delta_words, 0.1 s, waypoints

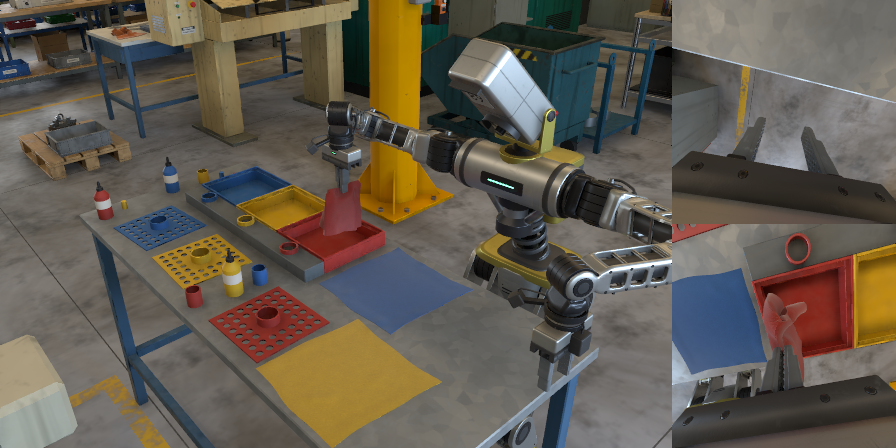R -9 698 1507, 0 100 0, -64 0 77, 3. L 358 762 825, 0 100 0, 77 0 64, 51. Base. Camera 904, -2 47 88, 100 4 0

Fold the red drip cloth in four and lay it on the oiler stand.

R left 2 away 2 tipaway 0 open 2 L right 0 tipright 1 B500500500
